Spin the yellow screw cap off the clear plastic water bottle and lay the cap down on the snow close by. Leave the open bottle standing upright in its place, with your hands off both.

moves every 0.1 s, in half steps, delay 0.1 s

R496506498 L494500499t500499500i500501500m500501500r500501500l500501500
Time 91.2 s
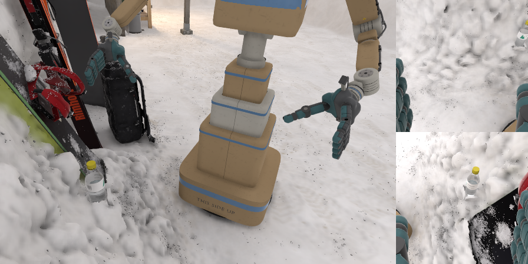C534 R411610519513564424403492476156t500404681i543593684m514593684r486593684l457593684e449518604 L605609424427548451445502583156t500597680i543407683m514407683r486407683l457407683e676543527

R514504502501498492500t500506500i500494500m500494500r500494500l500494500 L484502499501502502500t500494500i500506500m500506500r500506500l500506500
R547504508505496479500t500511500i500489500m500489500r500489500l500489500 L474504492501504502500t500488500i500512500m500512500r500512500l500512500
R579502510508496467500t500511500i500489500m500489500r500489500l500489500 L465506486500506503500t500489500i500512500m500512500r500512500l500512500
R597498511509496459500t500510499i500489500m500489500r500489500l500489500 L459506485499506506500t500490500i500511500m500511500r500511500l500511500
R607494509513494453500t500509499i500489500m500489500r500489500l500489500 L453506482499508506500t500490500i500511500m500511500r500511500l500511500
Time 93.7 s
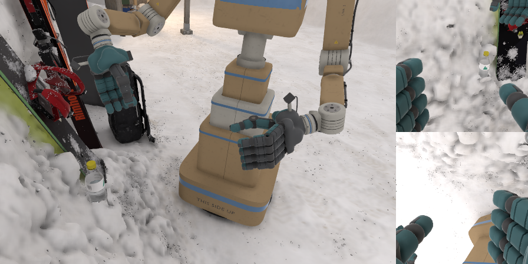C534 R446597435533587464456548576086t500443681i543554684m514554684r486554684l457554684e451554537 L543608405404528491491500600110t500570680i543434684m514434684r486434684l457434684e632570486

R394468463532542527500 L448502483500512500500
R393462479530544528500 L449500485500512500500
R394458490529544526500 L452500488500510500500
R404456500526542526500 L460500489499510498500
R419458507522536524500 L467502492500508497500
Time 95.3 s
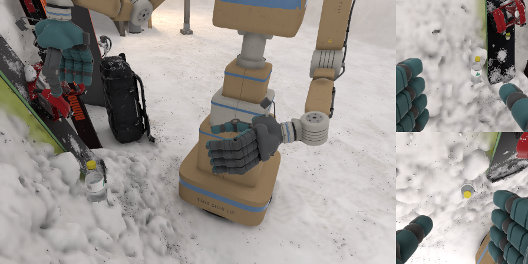C534 R408580430489599494499506600086t500442681i543554684m514554684r486554684l457554684e444537506 L526608400404527505506499600110t500570680i543434684m514434684r486434684l457434684e617567469

hold
R496510498 L497506500
R496518498e507520503 L497516500e516512501
R499528498e504532502 L499526498e516526501
R499538498e504542502 L499536498e517536503
R496544498e504548502 L497542500e517540503
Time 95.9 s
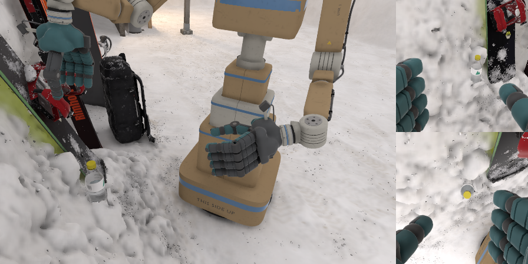C534 R408584430489599494499506600086t500442681i543554684m514554684r486554684l457554684e444540506 L526611400404528506506499600110t500570680i543434684m514434684r486434684l457434684e617570469

R496552498e504552502 L498550501e514542502
R496556498e506552501 L498554501e513542501
R498550497e504550502 L499550498e514542499
R498546497e503550500 L499544498e516542501
R496544498e501548502 L499542498e516542501
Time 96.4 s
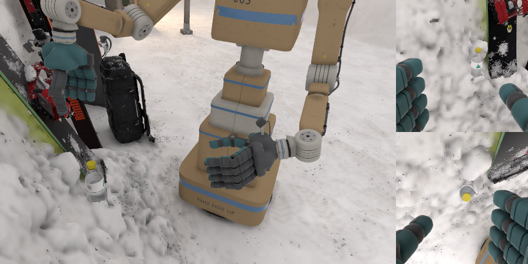C534 R408596430489599494499506600086t500442681i543554684m514554684r486554684l457554684e443552507 L526624400404527506506499600110t500570680i543434684m514434684r486434684l457434684e617581469

R497546500e501548502 L498544501e514542502
R499544498e500548500 L497542500e514542502
R498542497e500546500 L497540500e514542502
R498544497e502546499 L497542500e514542502
R497544500e500546500 L498542501e514542502
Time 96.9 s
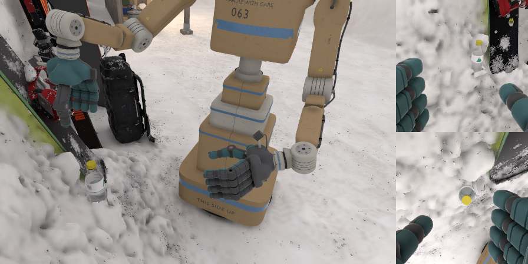C534 R408607430489599494499506600086t500442681i543554684m514554684r486554684l457554684e442564507 L526635400404527506506499600110t500570680i543434684m514434684r486434684l457434684e618593469

R497544500e500546500 L500542500e516542501
R496544498e500546500 L499544498e514542499
R498544497e499546498 L497542500e513542501
R497546500502500499500e499546498 L497542500e513542501
R497542500e497546500 L498540501e514542502
